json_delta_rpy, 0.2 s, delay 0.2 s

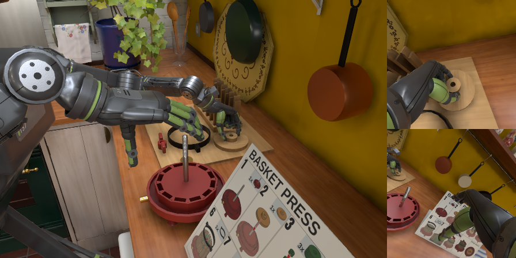R 478 -280 1223, 31 11 -94, 89 32 33, 96, tips 15 -12 123, 21 106 124, 4 106 125, -13 107 122, -28 104 102. L 678 179 952, 21 -37 -90, -86 -50 0, 27, tips 15 -18 125, 16 -76 125, 6 -44 74, -10 -40 66, -21 -39 60. Base. Camera 519 -701 1502, 2 86 -51, 100 -3 -1

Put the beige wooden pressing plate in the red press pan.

{"left": {"grip": 0.07, "thumb": {"thumb_x": 0.1, "thumb_y": -3.9, "thumb_z": -0.4}, "index": {"index_x": 0.0, "index_y": 1.9, "index_z": 0.0}}}
